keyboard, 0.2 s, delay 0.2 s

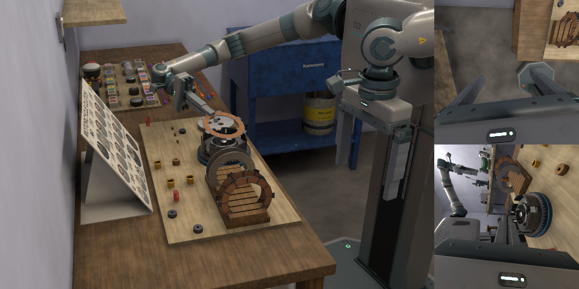R -35 610 1381, 67 27 -69, -19 96 20, 3. L 275 472 767, 0 100 0, -41 0 91, 128. Base. Camera 1552, -1 46 89, 100 2 0

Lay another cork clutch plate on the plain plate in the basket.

R> x3
